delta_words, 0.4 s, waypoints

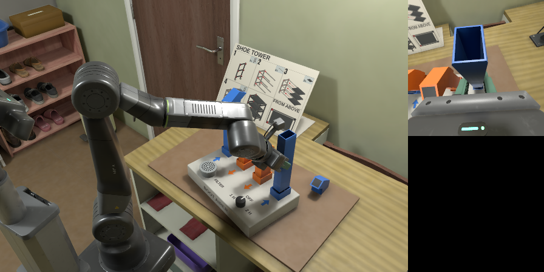R 198 744 793, 56 73 39, 57 0 -82, 30. Base. Camera 956, -3 62 78, 100 5 0

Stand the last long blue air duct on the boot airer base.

R left 1 down 23 close 30
